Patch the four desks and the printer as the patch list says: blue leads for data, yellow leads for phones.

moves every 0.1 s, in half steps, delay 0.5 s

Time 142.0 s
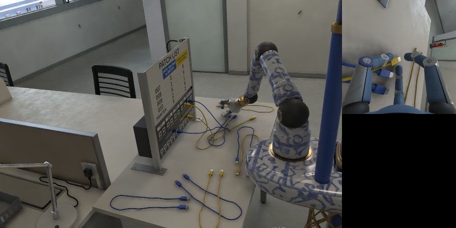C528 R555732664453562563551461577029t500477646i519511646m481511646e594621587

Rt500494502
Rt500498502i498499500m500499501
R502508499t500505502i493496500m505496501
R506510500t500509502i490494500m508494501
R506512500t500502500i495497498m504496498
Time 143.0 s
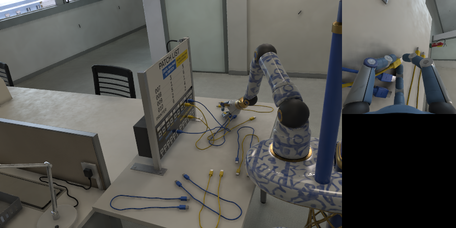C528 R555734664453561564552460576016t500486647i513508647m486511648e593623588

Rm522481482e491504502
Rt500516491m522480482
hold
hold
R502502499
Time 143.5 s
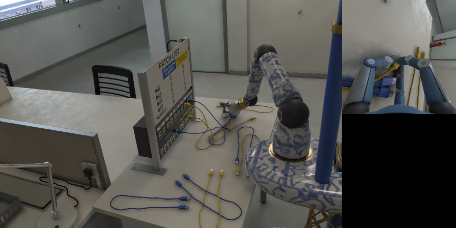C528 R555734665453561564552460576007t500487644i506503640m489511645e593624588

R502494499i483492488m522479481
R501480498
R500466500t500514493i488495492m519480484
R500458500t500510495i494498496m514483488
R500464500
R500478500i494499497
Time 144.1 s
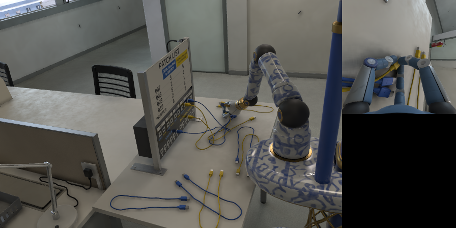C528 R555734664453561564552460576007t500488644i505503641m489511645e592623588

Rm514483488
hold
hold
hold
R500516500
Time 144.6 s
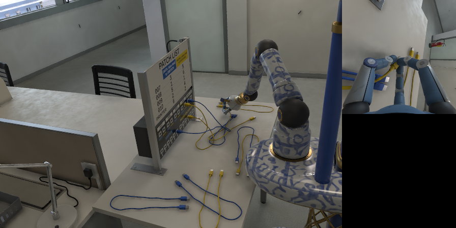C528 R556726664453561564551460576006t500486645i503502639m488509645e594617585

R500530500t500512494i496498498m514482488
R500534500
R498532499
R498524499
R500516500
R502508499
